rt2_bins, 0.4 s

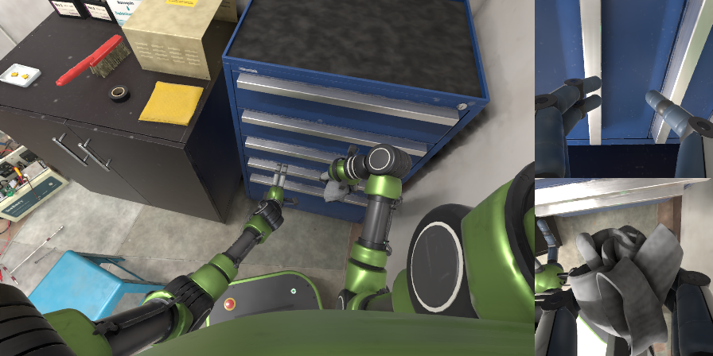R 399 -287 353, 12 -6 -99, -45 -90 0, 24, tips 0 -20 146, 12 21 147, -12 21 146. L 547 -152 223, 91 -41 -9, -8 4 -100, 50, tips 0 34 146, 12 -33 146, -12 -33 146. Base. Camera 95 -13 1072, 46 -8 -89, -18 -98 0

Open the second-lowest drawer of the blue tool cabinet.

0 129 128 99 128 128 128 209 128 128 128 128 128 128 128 128 128 128 128 99 128 128 128 155 128 128 128 128 128 128 128 128 128 128 128 128
